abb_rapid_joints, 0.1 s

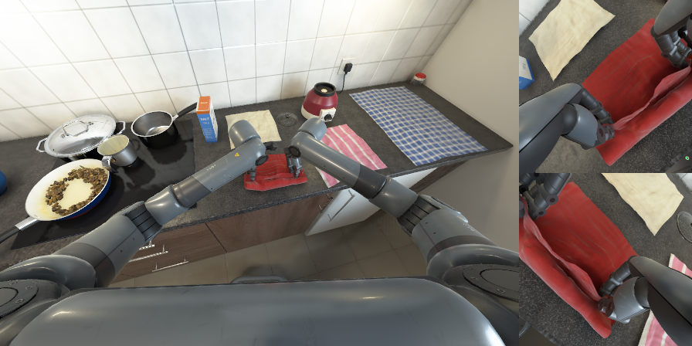R joints 33 41 -45 99 47 -85 30, 530 -164 923, -45 -15 -88, 83 28 -48, 0, tips 17 43 122, 24 55 125, 6 53 124, -13 48 121. L joints 36 21 -49 98 33 -97 64, 507 12 945, -46 -4 -89, -88 -7 46, 0, tips 17 -40 123, 24 -53 125, 6 -51 125, -13 -47 121. Torso joints 776. Base. Head -2 55. Camera 122 -3 1520, 57 -2 -82, -3 -100 0
T_ROB_R: MoveAbsJ [32.7,41.1,-45.2,99.3,47.5,-85.0,30.1], vmax, fine, tool0;
T_ROB_R: g_MoveTo 0.0;
T_ROB_R: Set_thumb [16.7,42.5,122.0];
T_ROB_R: Set_index [24.2,55.0,124.6];
T_ROB_R: Set_middle [5.6,52.6,124.3];
T_ROB_R: Set_ring [-12.7,48.2,121.2];
T_ROB_L: MoveAbsJ [36.1,21.1,-49.3,97.5,33.3,-97.4,64.4], vmax, fine, tool0;
T_ROB_L: g_MoveTo 0.0;
T_ROB_L: Set_thumb [16.7,-39.8,123.5];
T_ROB_L: Set_index [24.0,-53.1,125.2];
T_ROB_L: Set_middle [5.6,-50.9,125.1];
T_ROB_L: Set_ring [-12.6,-47.2,121.2];
Set_torso [776.4];
Set_base [0.0,0.0,0.0];
Set_head [-1.9,55.1];

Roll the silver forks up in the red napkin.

T_ROB_R: MoveAbsJ [32.9,40.8,-45.3,98.8,47.4,-84.8,30.0], vmax, fine, tool0;
T_ROB_R: Set_thumb [17.7,40.5,122.0];
T_ROB_R: Set_index [24.2,55.0,123.6];
T_ROB_R: Set_middle [5.6,55.6,124.3];
T_ROB_R: Set_ring [-13.7,56.2,121.2];
T_ROB_L: MoveAbsJ [36.0,21.2,-49.4,97.4,33.2,-97.2,64.3], vmax, fine, tool0;
T_ROB_L: Set_thumb [17.7,-41.8,122.5];
T_ROB_L: Set_index [24.0,-54.1,124.2];
T_ROB_L: Set_middle [5.6,-54.9,124.1];
T_ROB_L: Set_ring [-13.6,-55.2,121.2];
